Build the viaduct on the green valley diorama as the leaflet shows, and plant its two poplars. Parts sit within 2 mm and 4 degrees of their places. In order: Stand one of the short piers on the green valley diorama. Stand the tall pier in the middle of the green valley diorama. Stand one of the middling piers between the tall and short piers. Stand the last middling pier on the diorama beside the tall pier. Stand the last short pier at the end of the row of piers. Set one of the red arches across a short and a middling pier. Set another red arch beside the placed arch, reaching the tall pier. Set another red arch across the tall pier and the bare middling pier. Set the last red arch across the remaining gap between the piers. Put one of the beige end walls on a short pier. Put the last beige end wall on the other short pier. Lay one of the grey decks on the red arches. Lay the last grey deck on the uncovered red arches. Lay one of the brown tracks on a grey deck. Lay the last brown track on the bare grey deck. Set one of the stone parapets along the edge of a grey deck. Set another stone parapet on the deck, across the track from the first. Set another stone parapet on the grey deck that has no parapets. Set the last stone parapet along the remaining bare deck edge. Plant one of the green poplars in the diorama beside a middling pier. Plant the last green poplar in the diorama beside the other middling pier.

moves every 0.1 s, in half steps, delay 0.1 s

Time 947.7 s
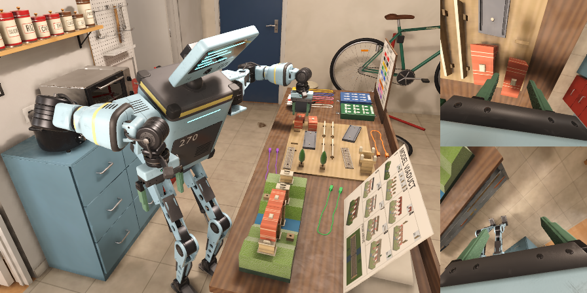C529 R454648437500600501426500433110e381585458 L604680655499600499406500534060e533628685

L502502510
hold
hold
hold
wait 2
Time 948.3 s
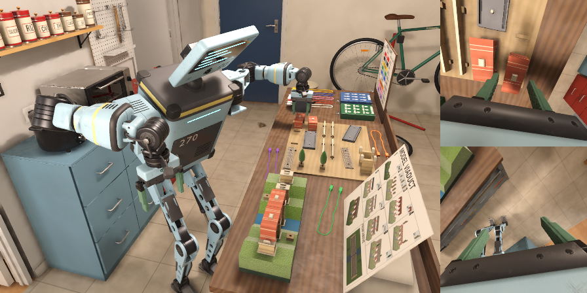C529 R454648437499600501426500433110e381584458 L604680656500600500406500534060e533628686

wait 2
L500510500500502498500
L500520500
L498532500502504500500
L498540498
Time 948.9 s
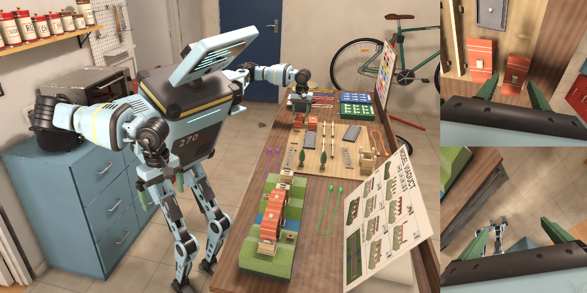C529 R454648437499600501426500433110e381584458 L604684656500600500406500535060e532628686

L498534498500504500500e498512500
L500520500
hold
hold
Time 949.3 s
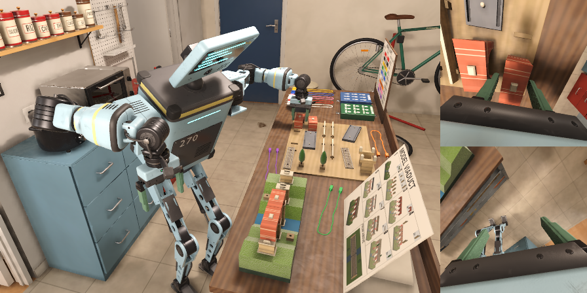C529 R454648437500600501426500433110e381585458 L604689656500600500407500537060e532629686

L500500500500500500460
L500502500500500500460
L500500500500500500460
L500500500500498500460
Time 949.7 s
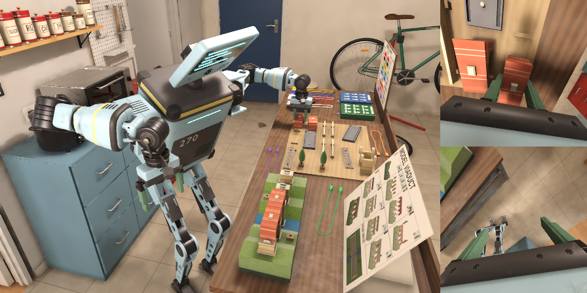C529 R454648437500600501426500433110e381585458 L604689656500600500407500537044e532629686

L500500500500500500490
L500500500500500500490
L500500500500500500490
hold
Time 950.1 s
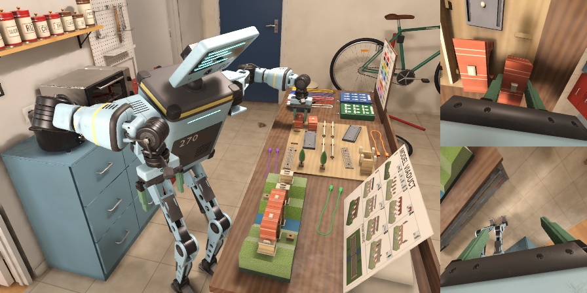C529 R454648437499600501426500433110e381585458 L604689656501600500407500537043e532629686

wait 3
L500486500
L500470500
L500442498
L496420490e502490500
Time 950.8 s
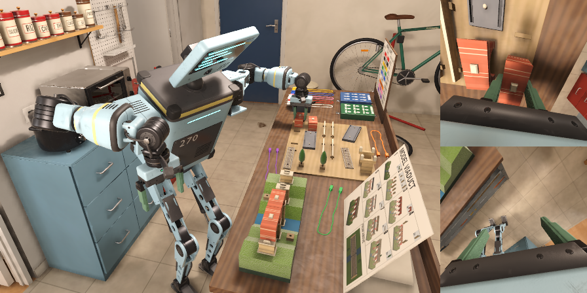C529 R454648437499600501426500433110e381585458 L604685656500600500407500537043e532628686

L490414464e510492498
L481424434e520488494
L475448412e528470490
L473468398e532472490
